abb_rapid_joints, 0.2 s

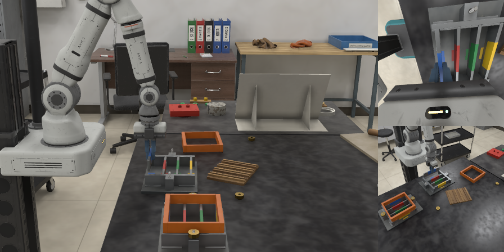R joints -1 22 145 -4 13 -85, 363 4 86, 0 -2 -100, 100 2 0, 8. Torso joints 534. Base. Camera 543 -1612 719, -3 95 -31, 100 3 1
MoveAbsJ [-1.4,21.8,145.4,-4.5,12.8,-85.3], vmax, fine, tool0;
g_MoveTo 7.8;
Set_torso [534.0];
Set_base [0.0,0.0,0.0];

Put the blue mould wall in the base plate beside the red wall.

MoveAbsJ [-1.0,22.0,145.5,-2.1,12.2,-88.2], vmax, fine, tool0;
g_MoveTo 0.0;
Set_base [0.1,0.0,0.0];
